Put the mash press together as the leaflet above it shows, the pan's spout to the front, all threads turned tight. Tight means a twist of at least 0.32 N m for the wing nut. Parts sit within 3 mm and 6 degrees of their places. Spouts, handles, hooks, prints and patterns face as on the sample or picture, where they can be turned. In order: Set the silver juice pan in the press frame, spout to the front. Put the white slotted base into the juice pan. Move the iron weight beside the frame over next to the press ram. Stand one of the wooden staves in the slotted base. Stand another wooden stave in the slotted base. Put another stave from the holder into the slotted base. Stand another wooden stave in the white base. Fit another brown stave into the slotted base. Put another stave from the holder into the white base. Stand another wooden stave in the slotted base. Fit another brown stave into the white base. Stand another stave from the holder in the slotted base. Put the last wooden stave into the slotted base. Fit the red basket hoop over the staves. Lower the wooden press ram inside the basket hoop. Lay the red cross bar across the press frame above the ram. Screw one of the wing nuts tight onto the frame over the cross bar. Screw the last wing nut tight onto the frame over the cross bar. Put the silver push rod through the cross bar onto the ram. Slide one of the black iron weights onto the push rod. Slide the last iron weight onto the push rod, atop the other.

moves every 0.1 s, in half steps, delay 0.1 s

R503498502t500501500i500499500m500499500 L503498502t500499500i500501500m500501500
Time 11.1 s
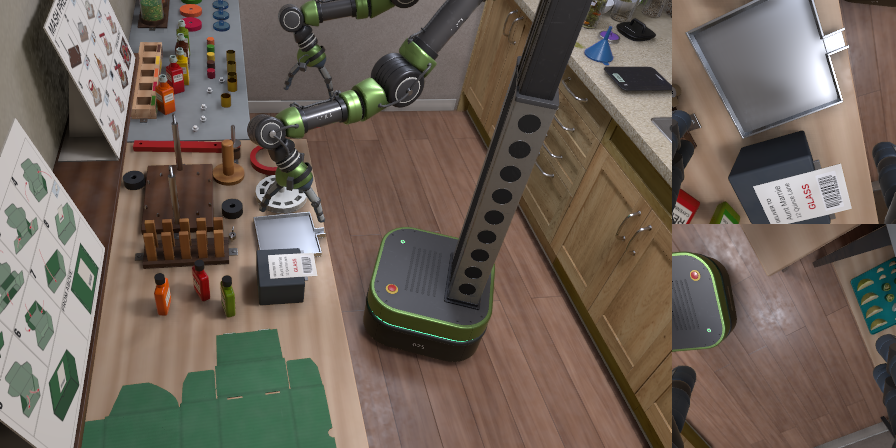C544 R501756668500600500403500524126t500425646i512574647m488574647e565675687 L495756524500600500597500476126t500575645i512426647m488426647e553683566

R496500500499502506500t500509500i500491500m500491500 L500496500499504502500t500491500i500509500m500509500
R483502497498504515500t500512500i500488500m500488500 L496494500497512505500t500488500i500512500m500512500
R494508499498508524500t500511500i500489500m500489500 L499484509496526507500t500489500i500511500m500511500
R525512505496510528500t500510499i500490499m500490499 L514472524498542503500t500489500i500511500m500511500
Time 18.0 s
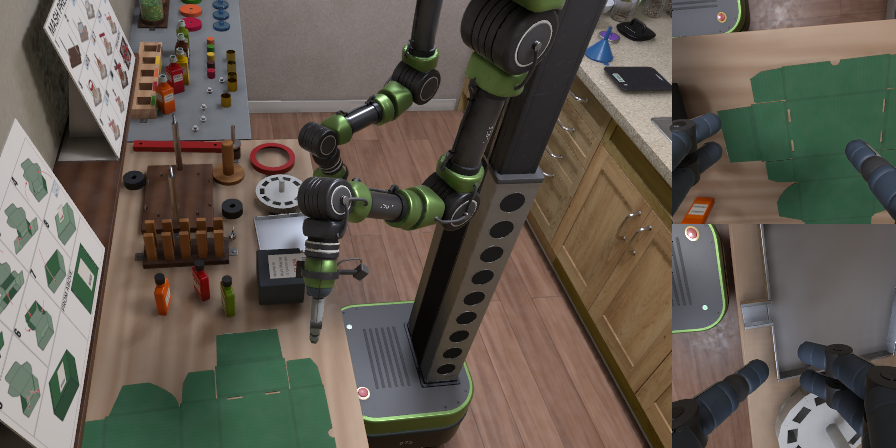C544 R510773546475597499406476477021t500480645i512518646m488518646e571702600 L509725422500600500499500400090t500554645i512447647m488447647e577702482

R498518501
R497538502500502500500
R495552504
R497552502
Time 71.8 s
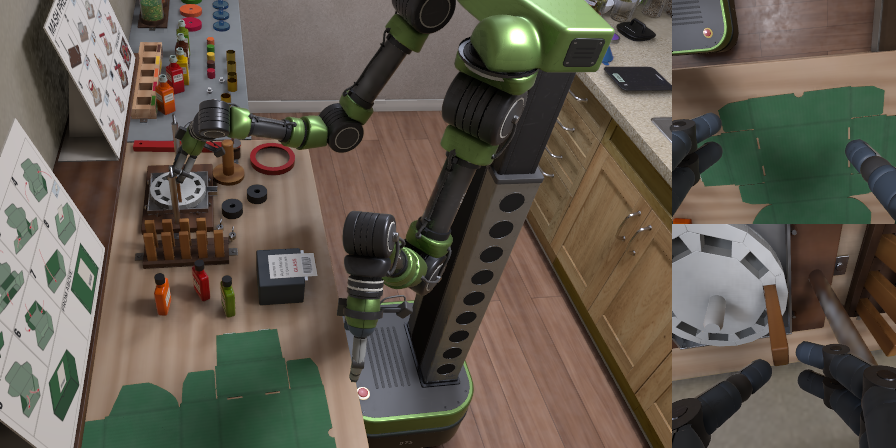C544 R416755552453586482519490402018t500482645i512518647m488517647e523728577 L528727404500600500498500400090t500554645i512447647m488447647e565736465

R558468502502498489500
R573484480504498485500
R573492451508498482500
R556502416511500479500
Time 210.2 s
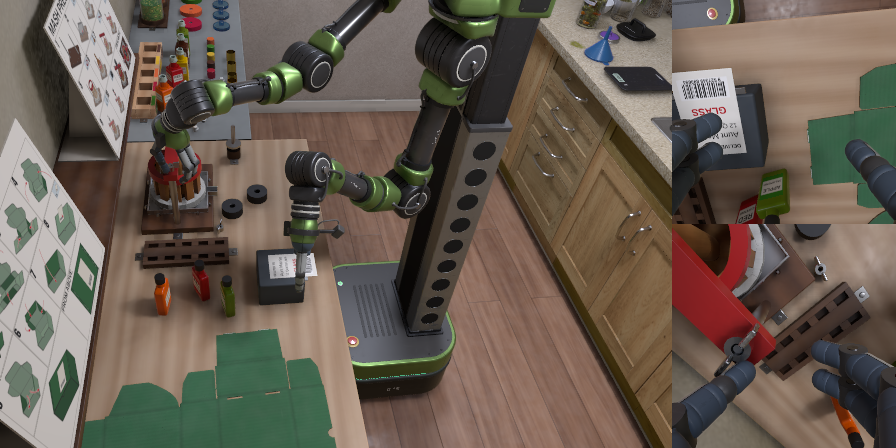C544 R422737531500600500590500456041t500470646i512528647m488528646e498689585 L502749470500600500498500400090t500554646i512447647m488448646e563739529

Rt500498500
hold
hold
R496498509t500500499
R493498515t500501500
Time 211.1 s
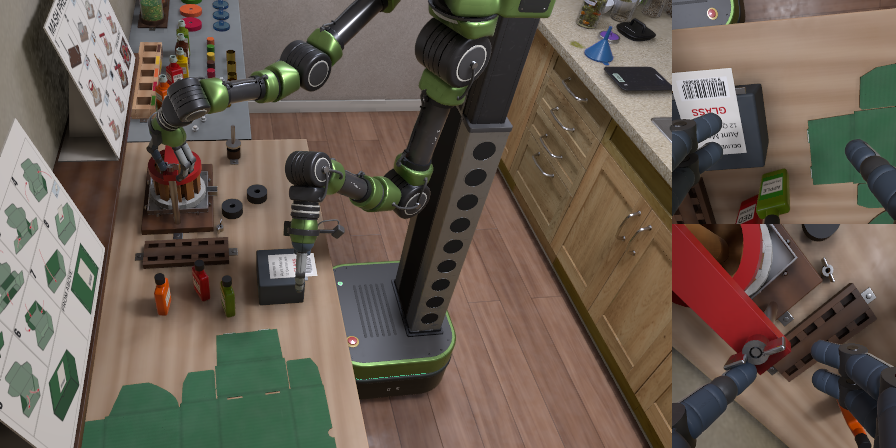C544 R420737533500600500590500456039t500471645i512528647m488528646e497690586 L502749470500600500498500400090t500554646i512447647m488448646e563739529

hold
hold
R503498513
R503498521
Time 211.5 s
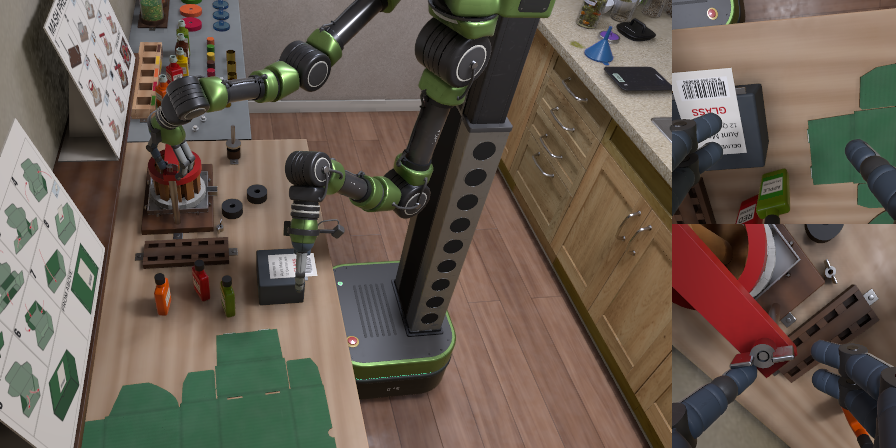C544 R419737534500600500590500456039t500472645i512528647m488528646e497690587 L502749470500600500498500400090t500554646i512447647m488448646e563739529

R506498528
R510498527t500497500
R509498523
hold
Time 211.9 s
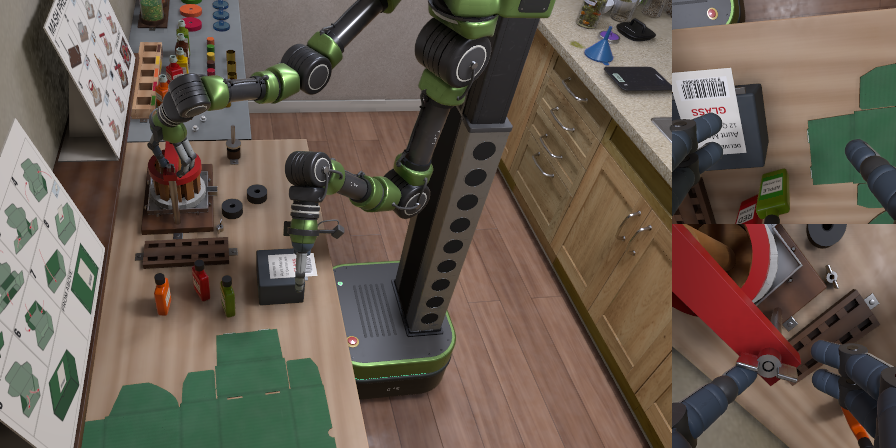C544 R420737537500600500590500456039t500471645i512528647m488528646e498694589 L502749470500600500498500400090t500554646i512447647m488448646e563739529

hold
Rt500498501
R503500505
hold
R507500506
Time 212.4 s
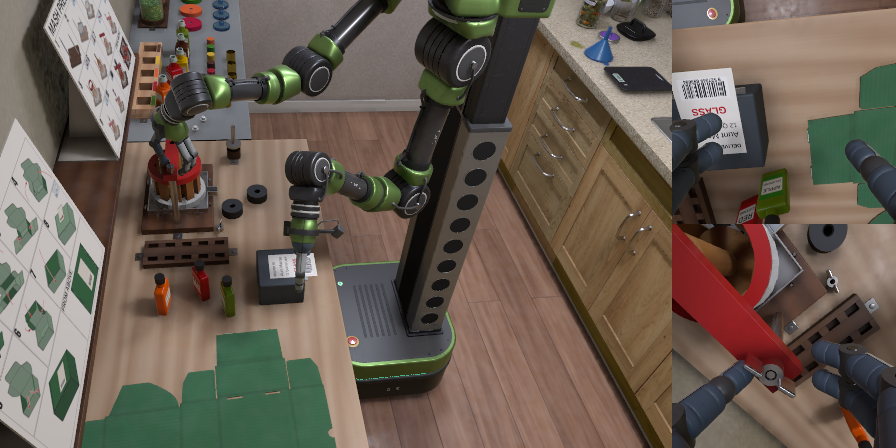C544 R420737538500600500590500456041t500469646i512528647m488528646e499695590 L502749470500600500498500400090t500554646i512447647m488448646e563739529

R512500511t500501500
R520500513
R524498514
R522498509
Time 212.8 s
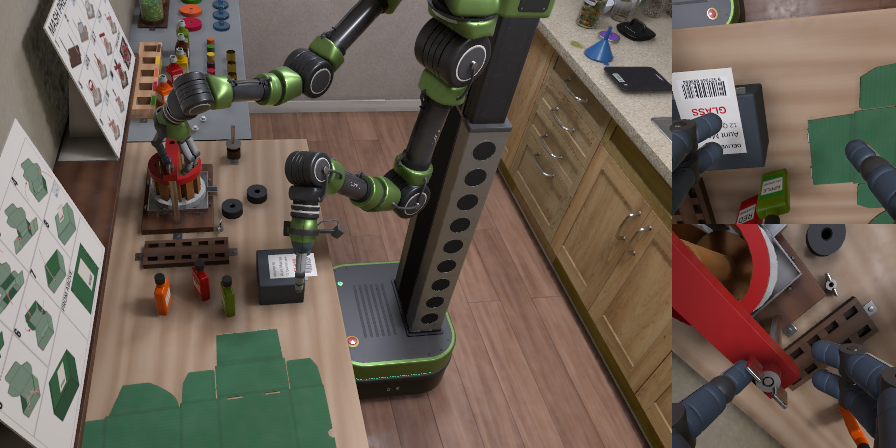C544 R422737539500600500590500456041t500470646i512528647m488528646e499697590 L502749470500600500498500400090t500554646i512447647m488448646e563739529

hold
Rt500502499
hold
R505498503
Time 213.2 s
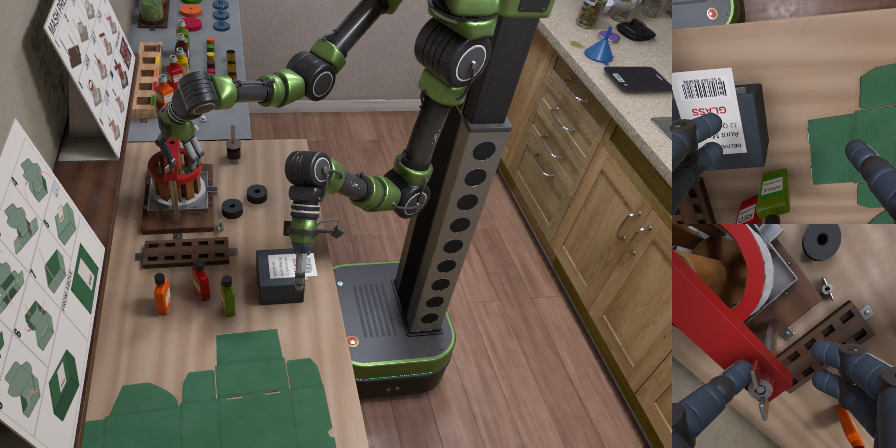C544 R424737540500600500590500456041t500469646i512528647m488528646e501700591 L502749470500600500498500400090t500554646i512447647m488448646e563739529

hold
Rt500503500
R512498501
R519498498
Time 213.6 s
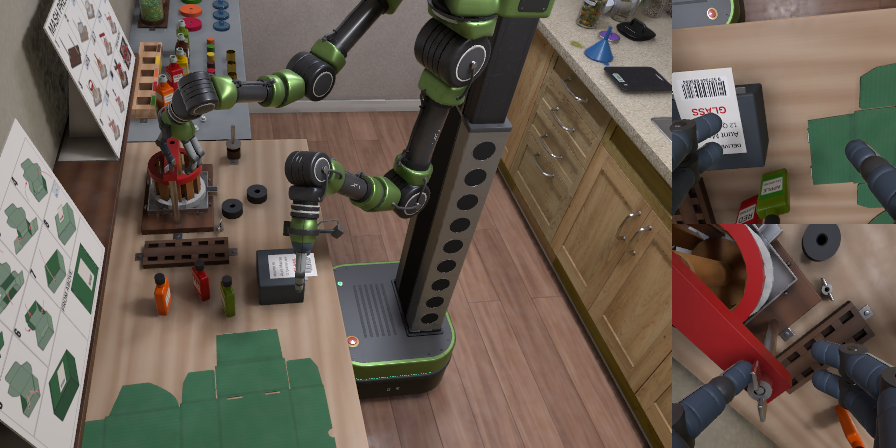C544 R424737540500600500590500456041t500470646i512528647m488528646e501700591 L502749470500600500498500400090t500554646i512447647m488448646e563739529

R524498495t500503499
R525498491
R520498492t500504499
hold
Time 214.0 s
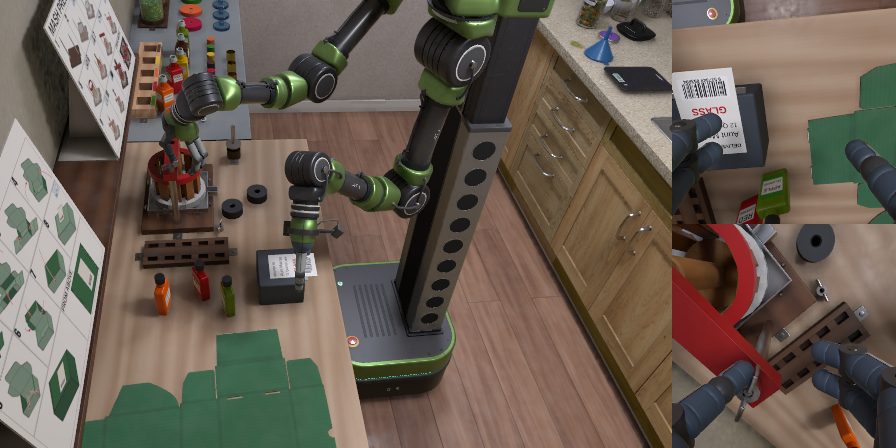C544 R426737539500600500590500456042t500469646i512528647m488528646e502701591 L502749470500600500498500400090t500554646i512447647m488448646e563739529

Rt500505499
Rt500506499
hold
Rt500506499
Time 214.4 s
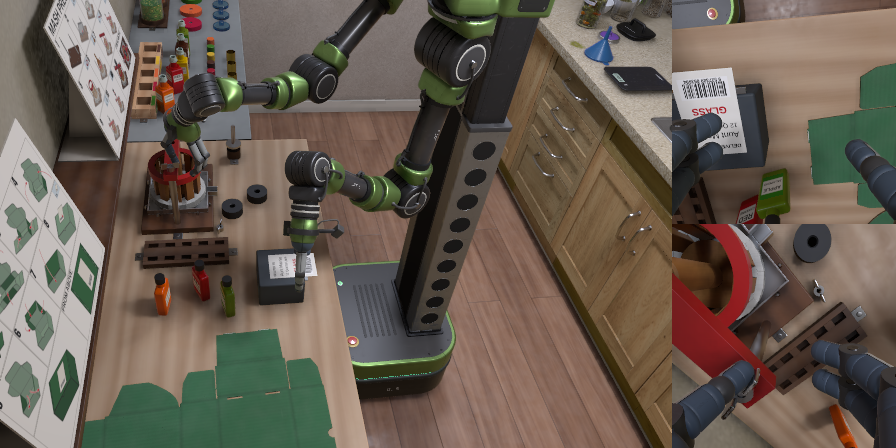C544 R427737538500600500590500456041t500469646i512528647m488528646e503701591 L502749470500600500498500400090t500554646i512447647m488448646e563739529

R503498503t500506499
R498494510
R493490515t500506499
R491476514
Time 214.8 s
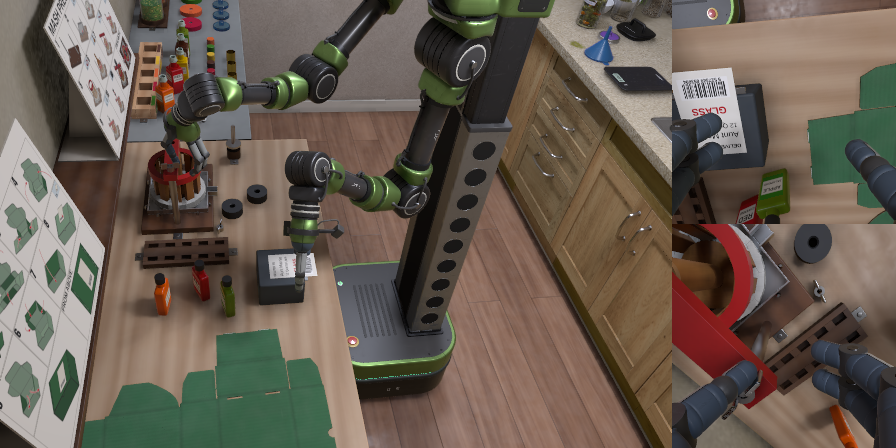C544 R427737539500600500590500456038t500473645i512528647m488528646e503701591 L502749470500600500498500400090t500554646i512447647m488448646e563739529

R494466509t500499500
R494464499t500496501
R494470488
R490480473
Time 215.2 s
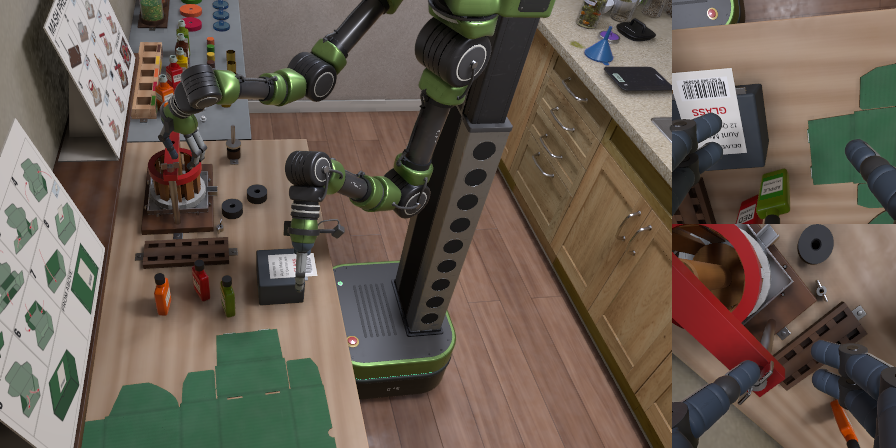C544 R425733540500600500590500456038t500473645i512528647m488528646e502700591 L502749470500600500498500400090t500554646i512447647m488448646e563739529

R486488462
R484494455t500499500
R483496457
R488496471
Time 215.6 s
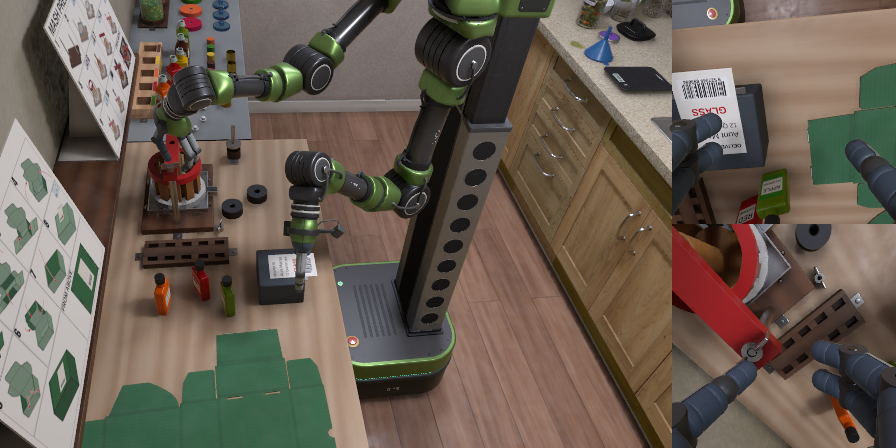C544 R423731533500600500590500456039t500471646i512528647m488528646e499693587 L502749470500600500498500400090t500554646i512447647m488448646e563739529

R495498487
hold
hold
hold
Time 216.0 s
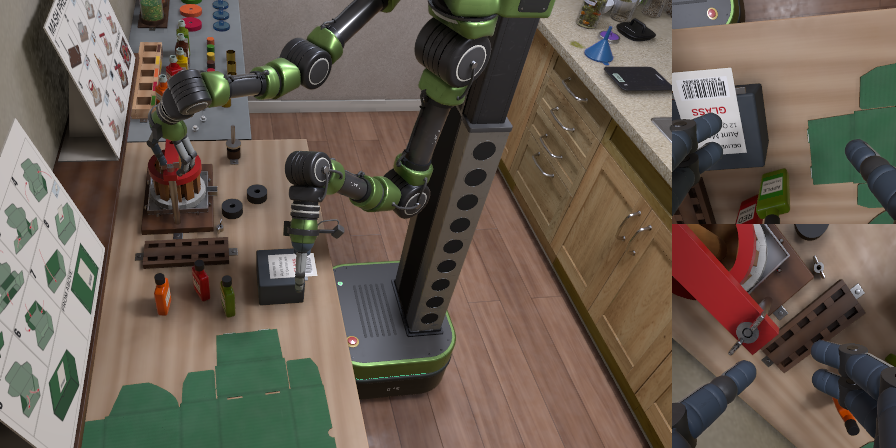C544 R421731530500600500590500456040t500471646i512528647m488528646e497687584 L502749470500600500498500400090t500554646i512447647m488448646e563739529

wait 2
R512502501
R518508500
R519516498
R512522501
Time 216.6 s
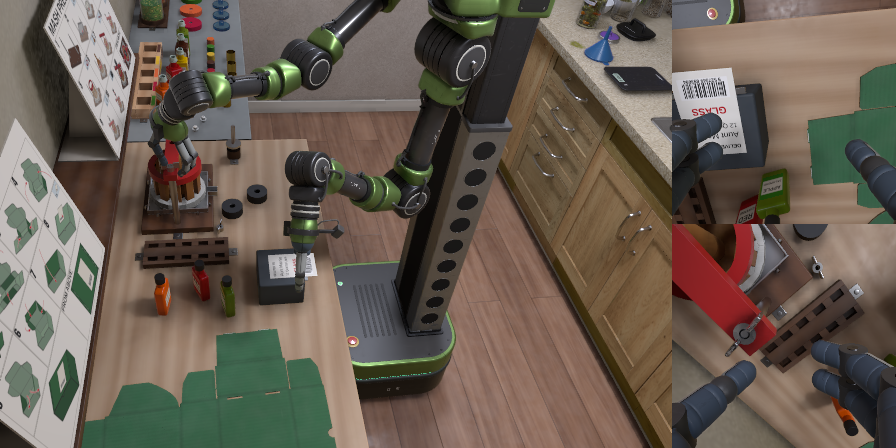C544 R422731530500600500590500456040t500471646i512528647m488528646e498688584 L502749470500600500498500400090t500554646i512447647m488448646e563739529

R506526501
R501528502
R495520505
R488510509
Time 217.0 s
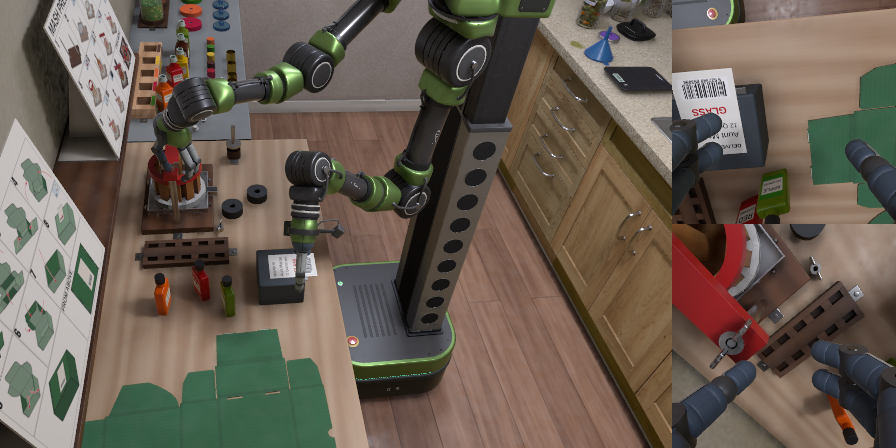C544 R424736530500600500590500456040t500471646i512528647m488528646e499690585 L502749470500600500498500400090t500554646i512447647m488448646e563739529

R482502514
R481498520
R484498523
R488498524
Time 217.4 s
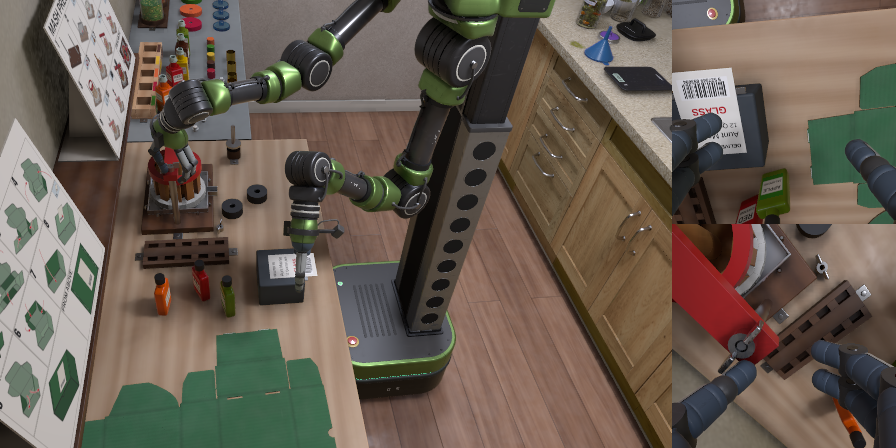C544 R421737531500600500590500456039t500472645i512528647m488528646e498689585 L502749470500600500498500400090t500554646i512447647m488448646e563739529

hold
Rt500498500
R500498508t500496501
hold
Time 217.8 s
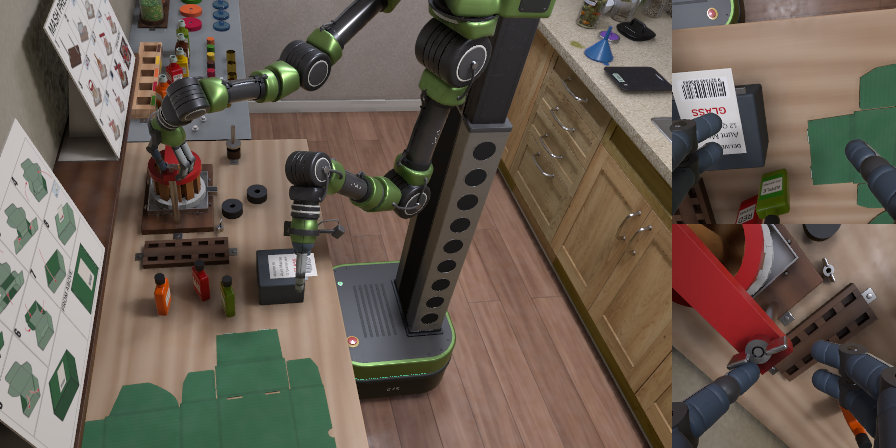C544 R420737533500600500590500456037t500474645i512528647m488528646e497689586 L502749470500600500498500400090t500554646i512447647m488448646e563739529

Rt500495501
hold
R501498506t500495501
R501498513
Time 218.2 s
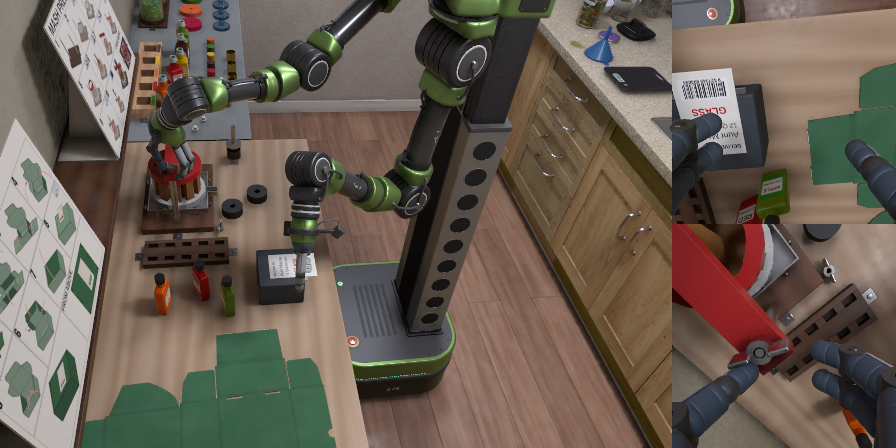C544 R420737533500600500590500456038t500473645i512528647m488528646e497690587 L502749470500600500498500400090t500554646i512447647m488448646e563739529

R501500521t500494501
R502500527t500494500
R506500528
R505500524
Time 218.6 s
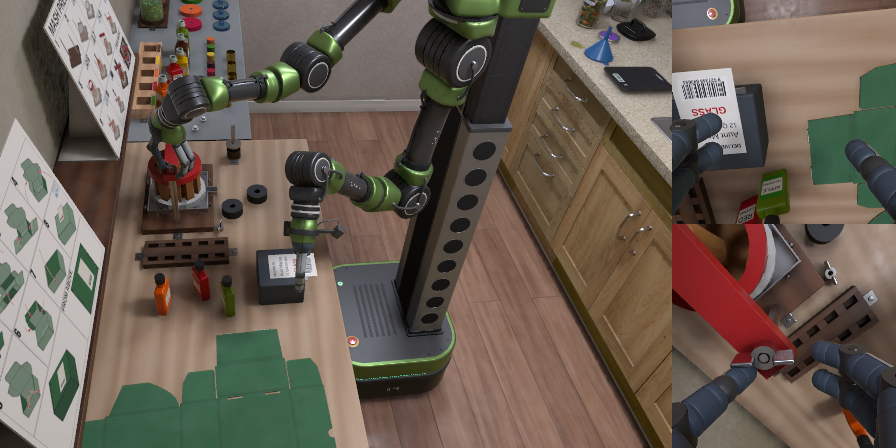C544 R420737535500600500590500456039t500471646i512528647m488528646e498692588 L502749470500600500498500400090t500554646i512447647m488448646e563739529

R504498517
hold
hold
Rt500496501
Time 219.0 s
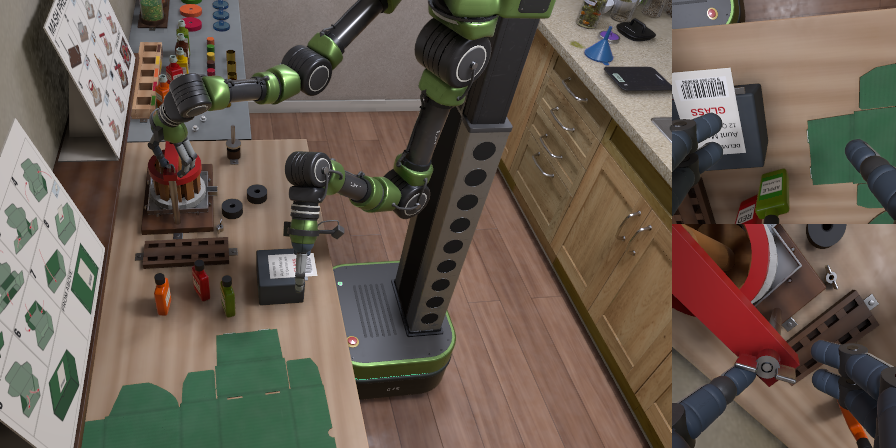C544 R420737536500600499590500457040t500471645i512528647m488528646e498694589 L502749470500600500498500400090t500554646i512447647m488448646e563739529

hold
R503498513
R509498516
R513500522
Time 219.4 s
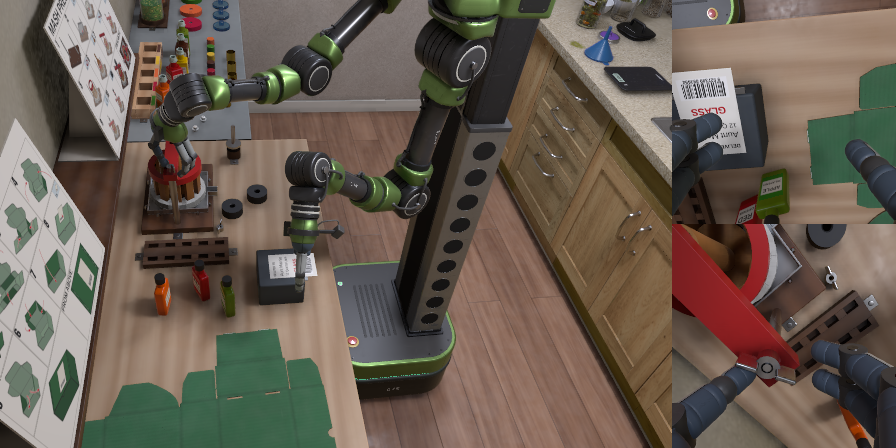C544 R420737537500600499590500457040t500471645i512528647m488528646e498694589 L502749470500600500498500400090t500554646i512447647m488448646e563739529

R519500525
R523500524
hold
Rt500499500
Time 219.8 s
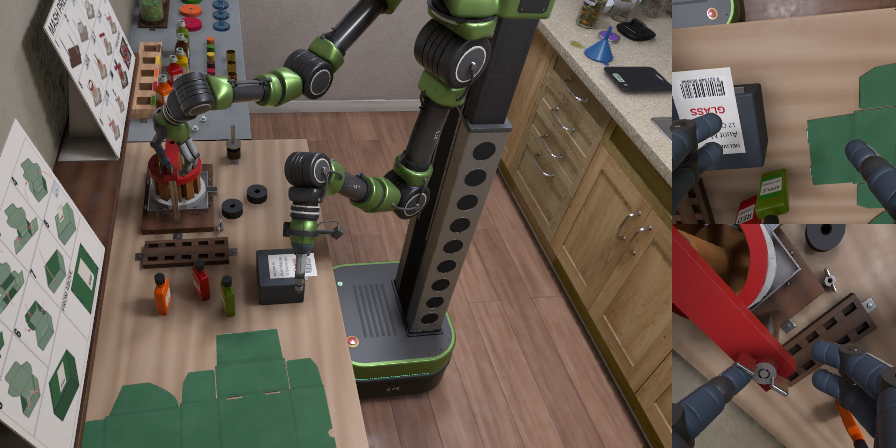C544 R422737537499600499591500457043t500468646i512528647m488528646e500698590 L501749470500600500498500400090t500554646i512447647m488448646e563739529

Rt500502500
Rt500504500
Rt500505499
R510502521t500506499
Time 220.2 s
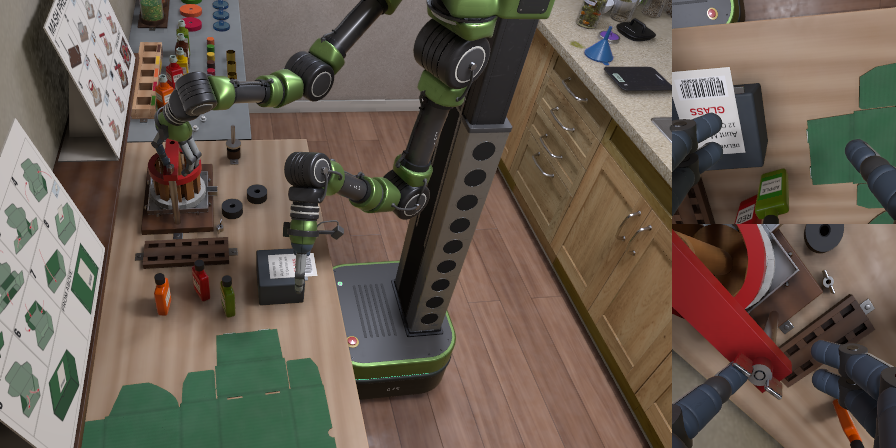C544 R422737537499600499591500458045t500466646i512528647m488528646e501699591 L501749470500600500498500400090t500554646i512447647m488448646e563739529

R512502521t500506499
R516500520t500507499
R518500519t500507499
Rt500508498
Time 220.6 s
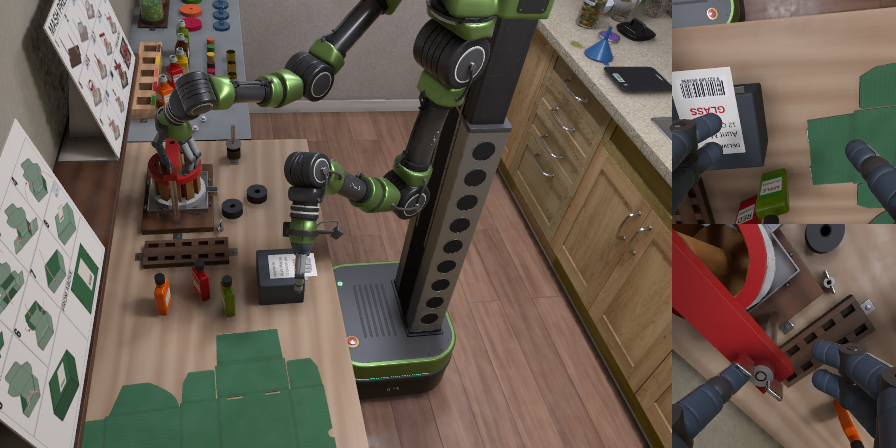C544 R422737538499600499591500458044t500467646i512528647m488528646e501699591 L501749470500600500498500400090t500554646i512447647m488448646e563739529

Rt500509498
Rt500511498
hold
Rt500512498
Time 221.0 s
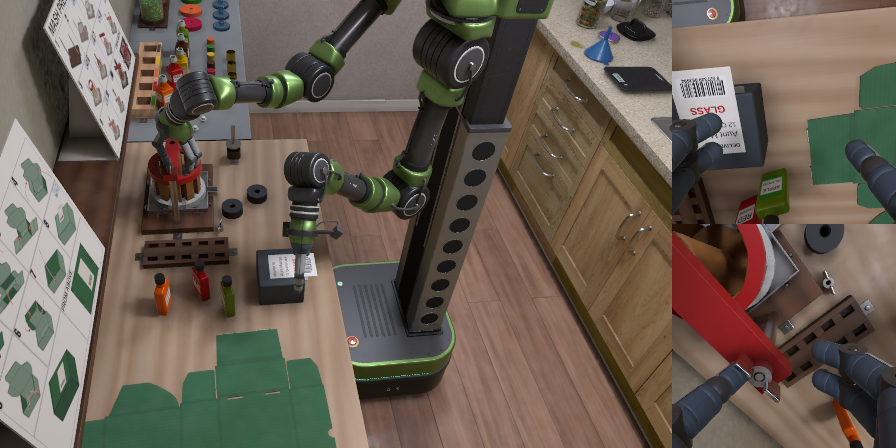C544 R422737538499600498591500459044t500466646i512528647m488528646e501700591 L501749470500600500498500400090t500554646i512447647m488448646e563739529

Rt500513497
R505504515t500514497
R489506512t500515497
R480500506t500515497
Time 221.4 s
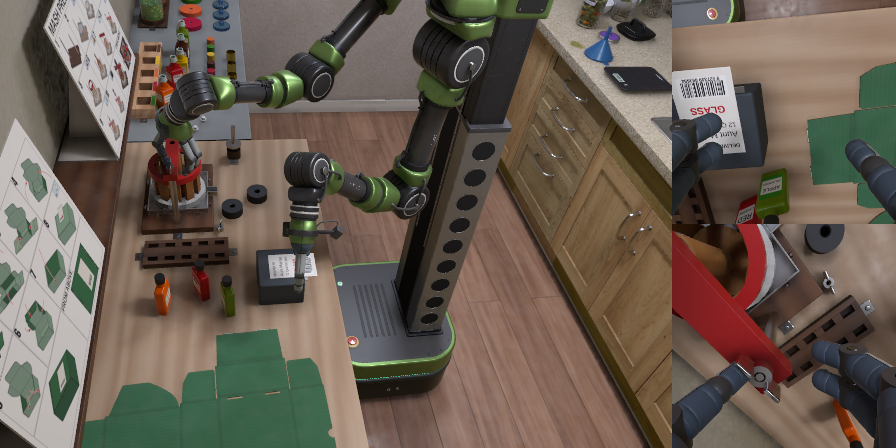C544 R422737538499600499591500459043t500467646i512528647m488528646e501699591 L501749470500600500498500400090t500554646i512447647m488448646e564739529

R478488497
R485466494502502498500
R493444494t500504499
R514440501500506502500t500494500i500505500m500505500
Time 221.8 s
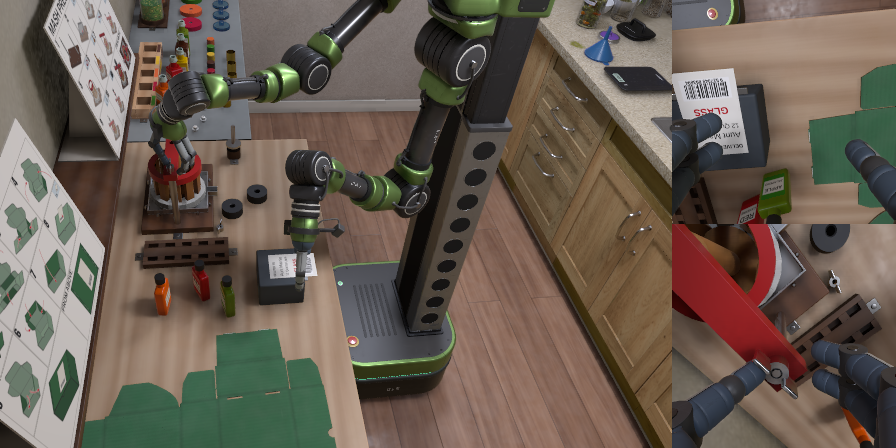C544 R419736538500600500590500457031t500479644i512528647m488528646e497693589 L502749471500600500498500400090t500554646i512447647m488448646e563739529

R537454507499518504500t500487502
R557482513499530506500t500487502i500504500
R569506514498540508500
R571544514496548507500
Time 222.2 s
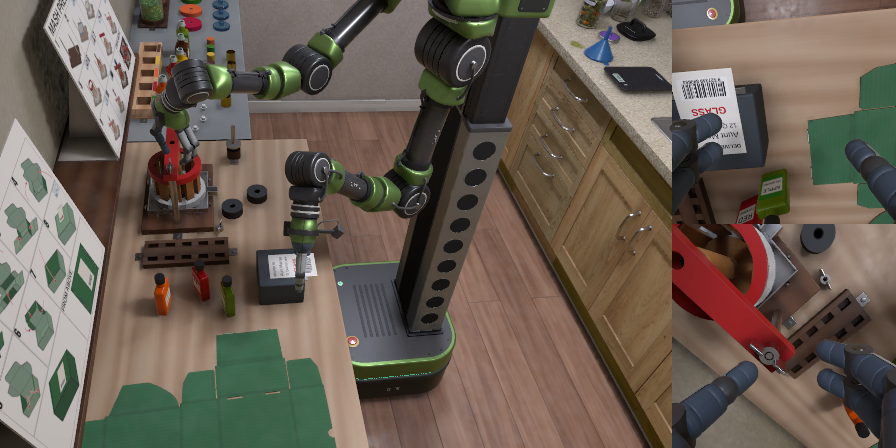C544 R423728538498600500587501450044t500470645i512532647m488532646e499694588 L502749470500600500498500400090t500554646i512447647m488448646e563739529

R569578512494554507500
R563608510495558505500t500499500
R558624507493560505500
R554632506492560506500
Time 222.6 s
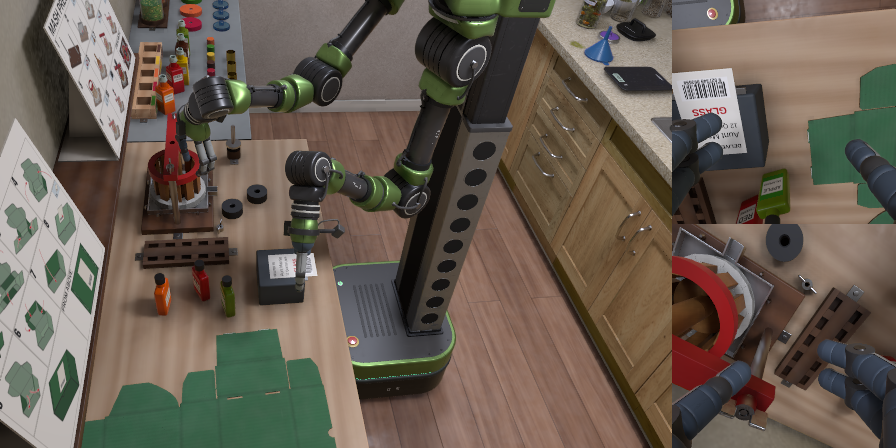C544 R434739539494600498569503427048t500467645i512532647m488532646e506703590 L502749470500600500498500400090t500554646i512447647m488448646e563739529

R552634506492560508500
R550634505494558509500
R546634504494556509500
R537622500494548507500
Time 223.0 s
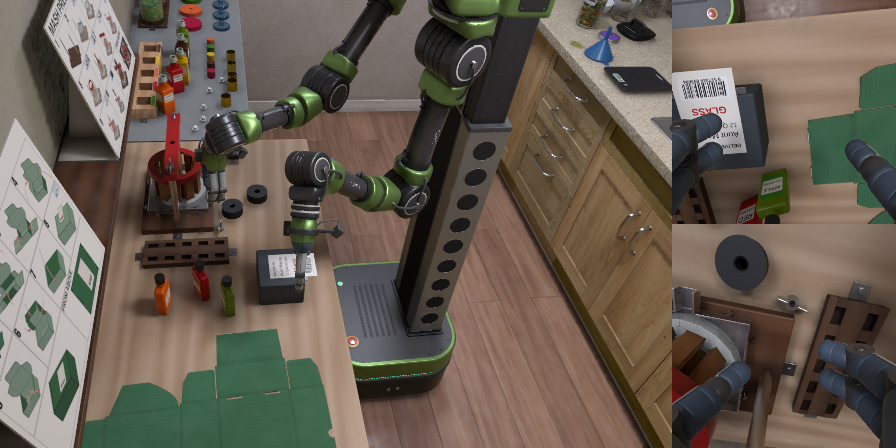C544 R442761540489599497540502408049t500467645i512532647m488532646e511709592 L502749470500600500498500400090t500554646i512447647m488448646e563739529

R527608498495536505500
R517574498497522503500
R510540500
hold
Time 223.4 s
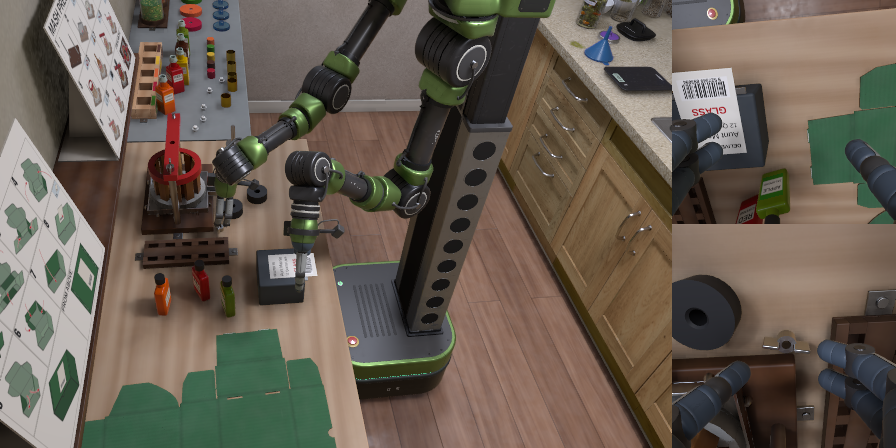C544 R447780539485599498518500402049t500467645i512532647m488532646e512708590 L502749470500600500498500400090t500554646i512447647m488448646e563739529

hold
hold
hold
R500508502498502500500
R500520500
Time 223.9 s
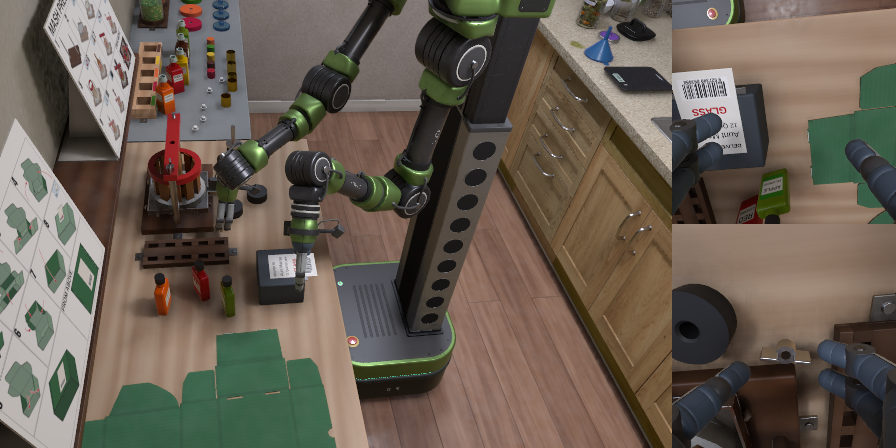C544 R447782539484599498517500401049t500467645i512532647m488532646e512707589 L502749470500600500498500400090t500554646i512447647m488448646e563739529

R500528500
R502528500t500504500i500496500m500497500
R501520502t500505500i500495500m500496500
hold
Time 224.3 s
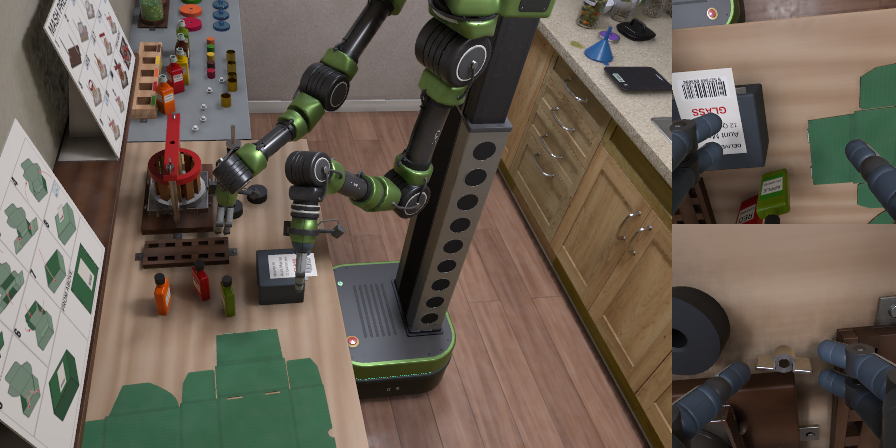C544 R447786539485599497516500401048t500467645i512532647m488532646e510704588 L502749470500600500498500400090t500554646i512447647m488448646e563739529

hold
R503498503t500506499i500496499m500496500
Rt500509498i500494499m500493499
R505498503500498500500t500508498
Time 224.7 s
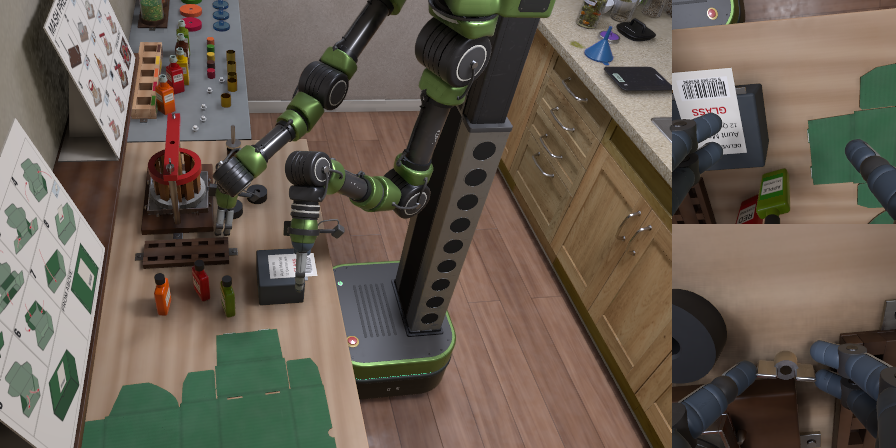C544 R447787539485599497516500401038t500472645i512526646m488529646e510703587 L502749470500600500498500400090t500554646i512447647m488448646e563739529

R512498503500486500500i500496500m500492499
R519498504500472502500t500503500i500499500m500493499
R527496506500458502500t500502500i500501500m500494499
R533496508500450502500t500501500i500502500m500495499
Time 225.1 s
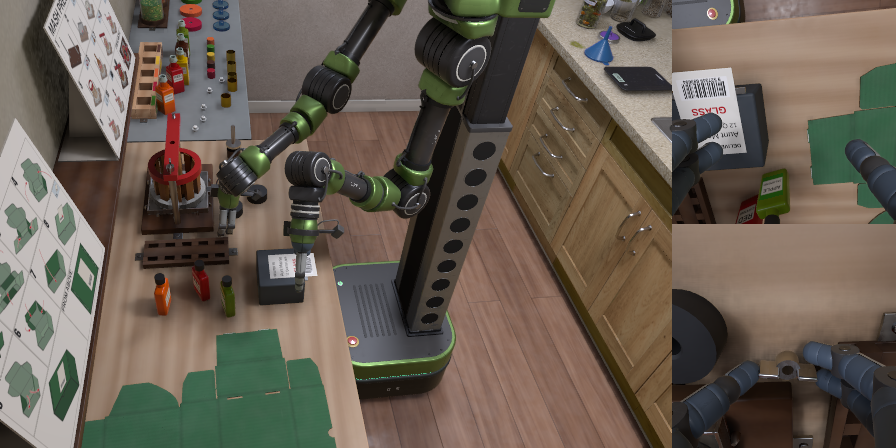C544 R449787539485599496525500403035t500473645i512522646m488530647e512707589 L502749470500600500498500400090t500554646i512447647m488448646e563739529

R534496504500452500500t500501500i500502500m500496499
R531498501500458500500i500502500
R530498497500470500500t500501500m500497500
R530500495500478500500t500501500
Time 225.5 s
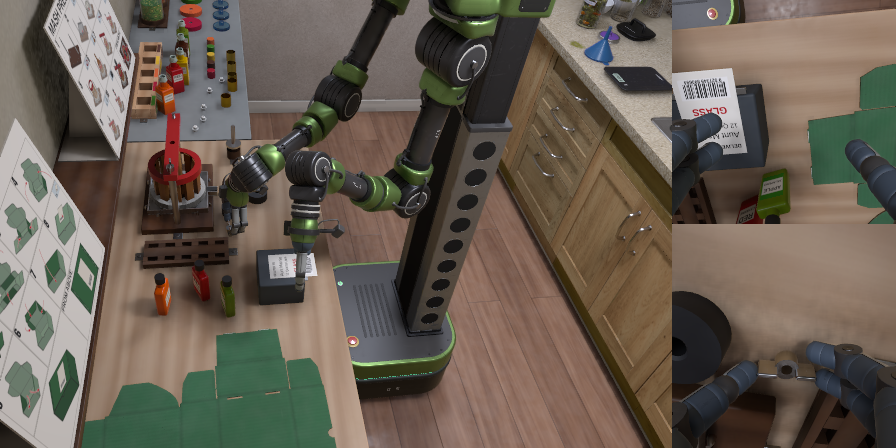C544 R454787539486599492549500413037t500472645i512524646m488529647e520718596 L502749470500600500498500400090t500554646i512447647m488448646e563739529

R524500495500486500500i500501501
Rt500501500
hold
R501498502t500501500
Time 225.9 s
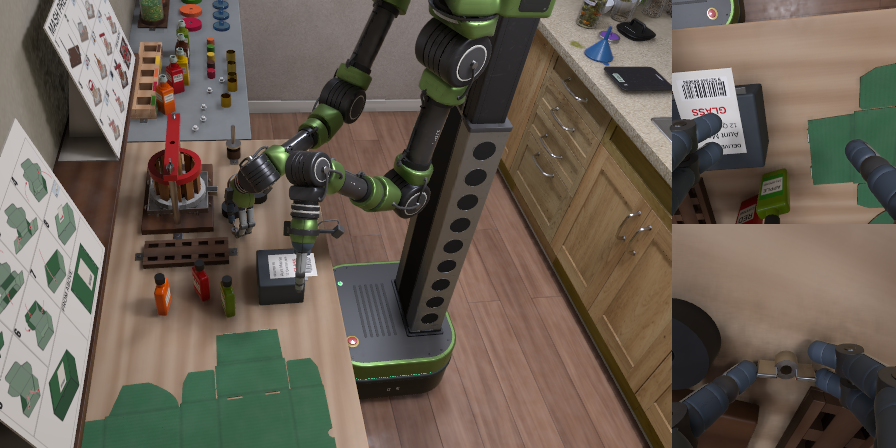C544 R457787538487599491556500417038t500472646i512526647m488529647e524721599 L502749470500600500498500400090t500554646i512447647m488448646e563739529

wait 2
Rt500501500m500499500
Rt500501500m500501500
Rt500498500i500502500m500502500
Rt500497500i500503500m500503500
Rt500495500i500505500m500504500
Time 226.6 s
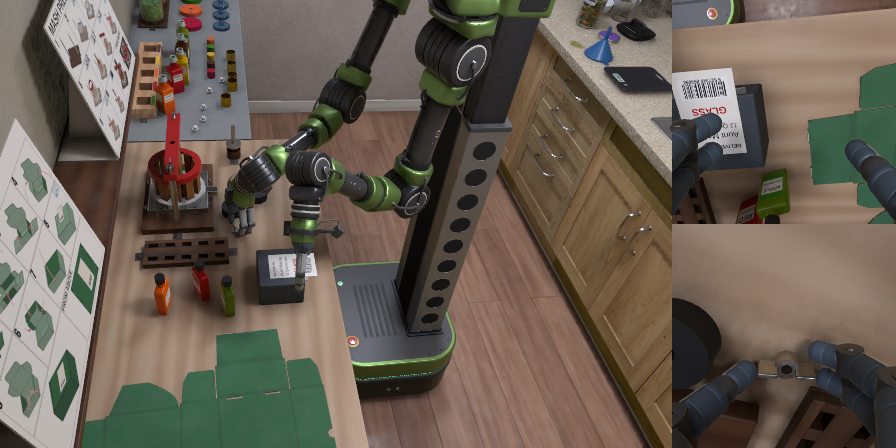C544 R457787538487599491556500417041t500471646i512526647m488531647e524721599 L502749470500600500498500400090t500554646i512447647m488448646e563739529

Rt500495500i500506500
Rt500497500m500501500
hold
hold
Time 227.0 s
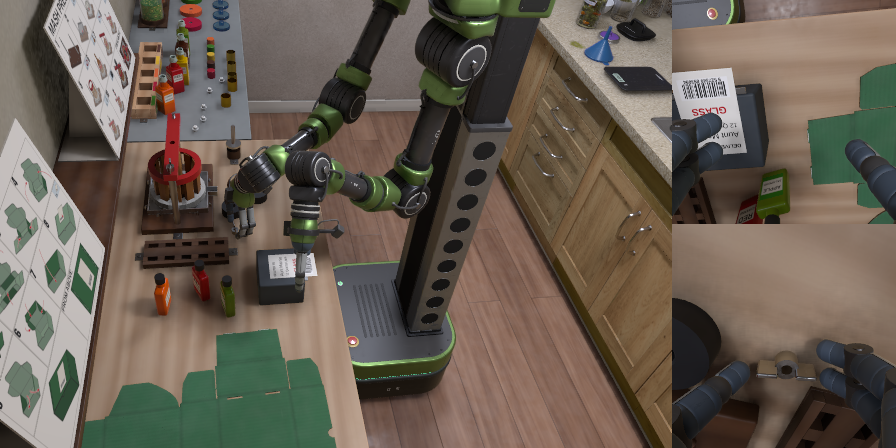C544 R457787538487599491556500417050t500466646i512533647m488533647e524721599 L502749470500600500498500400090t500554646i512447647m488448646e563739529

hold
R501488502500502502500
R503466503500506502500
R503450503500500500500t500506500i500495500m500494500
R501444504500486498500
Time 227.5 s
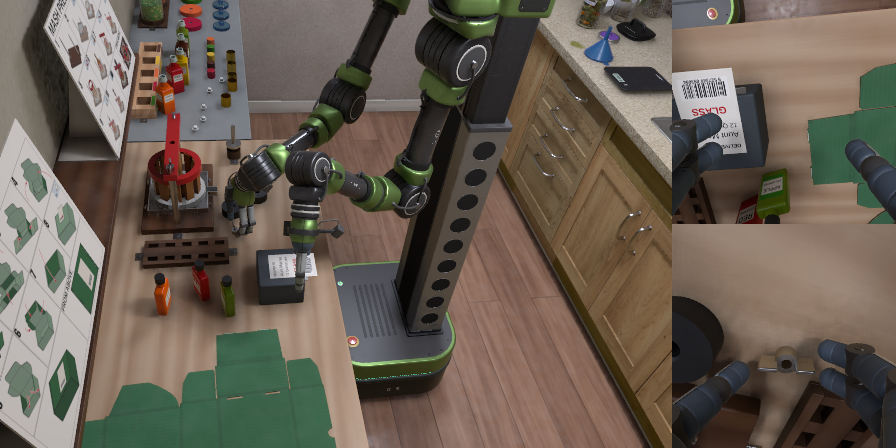C544 R457784538486599491554500416050t500466646i512533647m488533647e524721599 L502749470500600500498500400090t500554646i512447647m488448646e563739529

R497454503503466497500t500506500i500494500m500494500
R491470502503448495500t500506500i500494500m500494500
R490482500505434495500t500502499i500499499m500498499
R488490497506424493500t500505499i500496499m500496499
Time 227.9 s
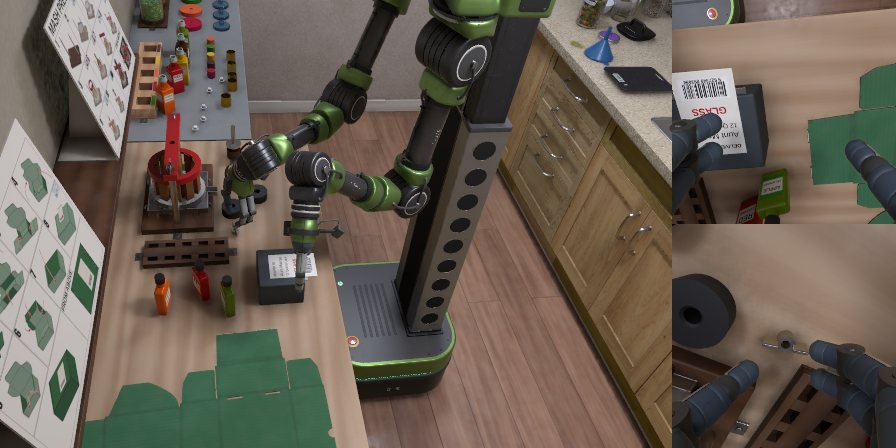C544 R456777538491599490570499428035t500474646i512526647m488526647e525723601 L502749470500600500498500400090t500554646i512447647m488448646e563739529

R492496498508420494500t500502500i500497500m500498500
R493498496509418496500t500504500i500497500m500497500
R495498497509418498500t500506498i500496499m500495499
R497498497508416500500t500499500i500499500m500499500
